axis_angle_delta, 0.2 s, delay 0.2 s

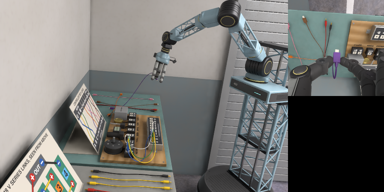R 648 -347 1116, 23 -9 -97, 38 92 0, 11, tips 0 -17 175, 30 106 171, 0 18 177, -30 99 175. Base. Camera 1527 1373 1612, -40 -86 -32, -92 39 8

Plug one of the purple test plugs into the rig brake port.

position: 8.4 -6.0 7.7; rotation: -0.39 -0.92 0.00 8.8; gripper: 0.0; thumb: 0.0 2.1 -0.9; index: 0.0 0.2 -0.1; middle: 0.0 -3.4 -1.8; ring: 0.0 -0.5 0.1
base: 0.0 0.0 0.0
